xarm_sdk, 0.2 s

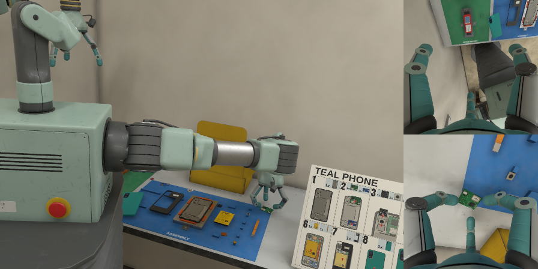R 417 -637 19, 0 0 -100, 62 78 0, 50, tips 0 -33 134, 28 17 134, -29 17 133. L 466 46 495, 0 0 -100, 0 -100 0, 142, tips 0 82 147, 71 -41 147, -71 -41 147. Base. Camera -669 -278 666, 94 -9 -33, -7 -100 7
right.set_servo_cartesian([416.5, -637.0, 19.2, 180.0, 0.1, 141.4])
right.set_gripper_position(299)
right.move_thumb(0.0, -33.0, 133.8)
right.move_index(28.3, 16.6, 133.8)
right.move_middle(-28.7, 16.7, 133.5)
left.set_servo_cartesian([465.7, 46.2, 494.5, -179.9, 0.1, 0.1])
left.set_gripper_position(850)
left.move_thumb(0.0, 82.0, 146.6)
left.move_index(71.1, -41.0, 146.5)
left.move_middle(-71.1, -41.0, 146.5)
base.move(0.0, 0.0, 0.0)

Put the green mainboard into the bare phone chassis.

right.set_servo_cartesian([416.3, -636.6, 11.3, 180.0, 0.1, 141.4])
right.set_gripper_position(302)
right.move_thumb(0.0, -33.0, 133.7)
right.move_index(28.1, 16.7, 133.6)
right.move_middle(-28.9, 16.9, 133.6)
left.set_servo_cartesian([465.9, 46.0, 494.3, -179.9, 0.1, 0.1])
base.move(0.0, 0.1, 0.0)
